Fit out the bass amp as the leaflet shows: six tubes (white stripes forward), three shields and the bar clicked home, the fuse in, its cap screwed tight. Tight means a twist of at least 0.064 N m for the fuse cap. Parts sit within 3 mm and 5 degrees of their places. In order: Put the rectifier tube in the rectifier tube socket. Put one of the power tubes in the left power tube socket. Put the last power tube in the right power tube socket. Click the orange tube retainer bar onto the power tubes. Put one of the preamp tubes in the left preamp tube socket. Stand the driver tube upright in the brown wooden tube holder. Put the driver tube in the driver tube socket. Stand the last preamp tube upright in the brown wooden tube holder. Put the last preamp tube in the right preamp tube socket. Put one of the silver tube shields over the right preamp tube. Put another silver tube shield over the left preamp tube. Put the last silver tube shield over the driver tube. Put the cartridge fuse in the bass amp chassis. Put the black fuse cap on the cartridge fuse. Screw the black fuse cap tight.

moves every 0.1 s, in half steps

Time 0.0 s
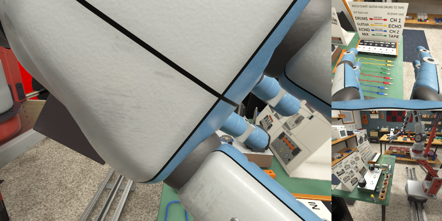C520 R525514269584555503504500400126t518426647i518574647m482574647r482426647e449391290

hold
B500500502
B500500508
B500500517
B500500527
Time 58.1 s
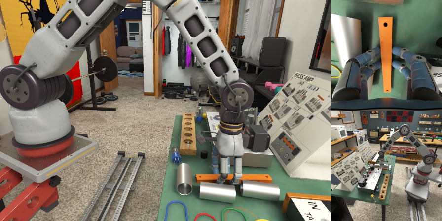C520 R545593370501600500498500600023t518480646i518519647m482520646r482480647e482460379

Rt500504500i500495500m500496500r500505500
Rt500501501i500500499m500496501r500500499
Rt500505499i500491497m500493498r500509497
Rt500515493i500476489m500478490r500524489
Rt500525487i500464480m500466480r500537480
Rt500527486i500462478m500463478r500539477
R500498500r500538478
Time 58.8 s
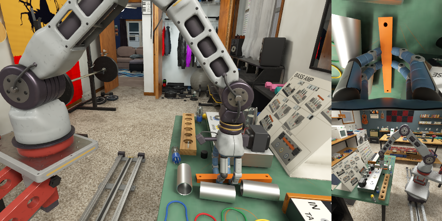C520 R545593370501600500498500600017t518483646i518517646m482517646r482483646e482460379

R500488500t500525487
R500476500
R500472500
R500476500
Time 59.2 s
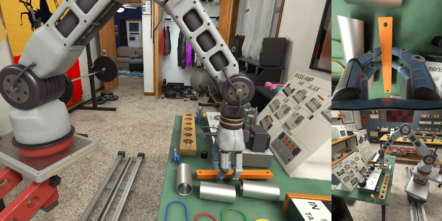C520 R545588370501600500498500600017t518483646i518516646m482517646r482483646e481458379

R500484500
hold
hold
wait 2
R511480496499492496500
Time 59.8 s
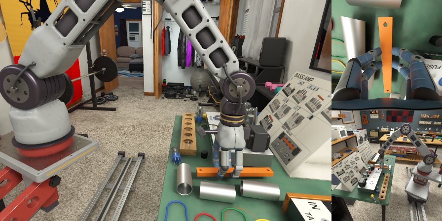C520 R545587370501600500498500600017t518483646i518516646m482517646r482483646e480457379

R522458490498484494500
R532434489499474492500
R537422491499466492500
R540412499497462492500
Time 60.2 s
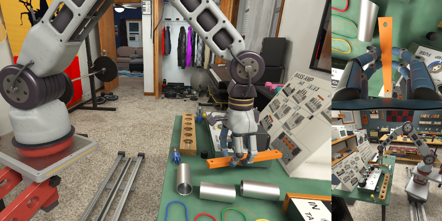C520 R552573368506600500478502598017t518483646i518516646m482517646r482483646e476453379

R538414506496462493500
R534420518496462495500
R532424525498462494500
R529430536499462496500
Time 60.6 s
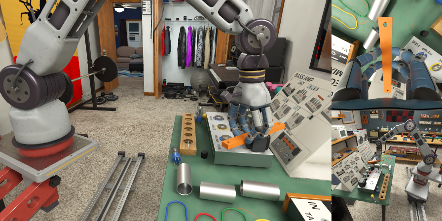C520 R559557372511599499453506588017t518483646i518516646m482517646r482483646e471449382

R527434541497462497500
R526442550497462499500
R525448555497460499500
R525456561498460501500
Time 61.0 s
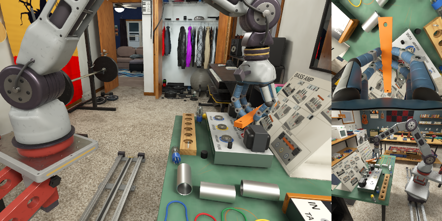C520 R564545382512599500431508572017t518483646i518516646m482517646r482483646e470447386

R525462566497462503500
R525472572498462505500
R523478574499462504500
R525486578499462504500
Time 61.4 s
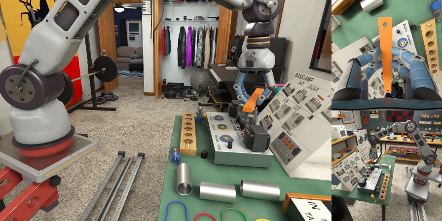C520 R569540397508600501414507551017t518483646i518516646m482517646r482483646e473449392

R527492579498462505500
R531502583498462507500
R531508583499462509500
R532516580499464509500
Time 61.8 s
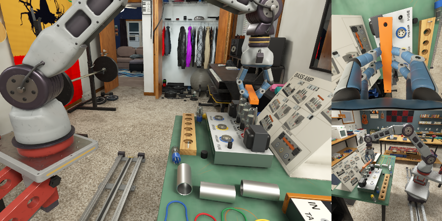C520 R575540414503600501403502526017t518483646i518516646m482517646r482483646e480457400

R530520574499466509500
R523524554500476506500
R515524531501486504500
R506516513501494502500
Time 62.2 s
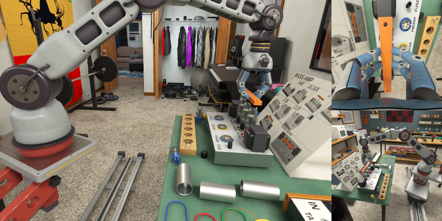C520 R579545423499600501401499511017t518483646i518516646m482517646r482483646e487467406

hold
hold
hold
hold
R502506499502500499500
